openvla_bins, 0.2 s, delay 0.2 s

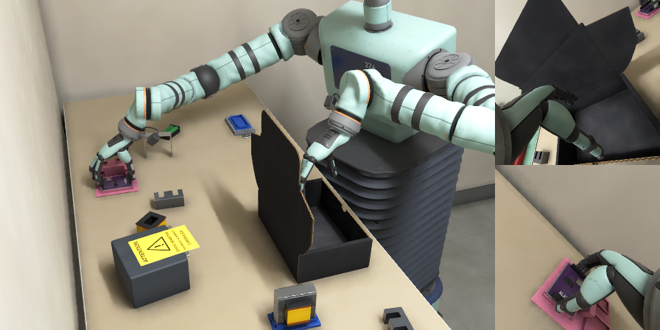R -316 32 1337, 1 86 51, -97 14 -21, 64, tips 13 1 105, 17 77 106, 3 78 105. L 140 34 1122, 1 85 52, 76 -34 55, 81, tips 13 10 103, 18 -89 104, 3 -89 105. Base. Camera 1542, -1 -86 -52

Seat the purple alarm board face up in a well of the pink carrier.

128 128 128 128 128 128 212 128 126 128 128 130 127 128 131 128 128 128 128 128 128 128 255 128 128 128 128 128 128 128 128 128 128 128 128
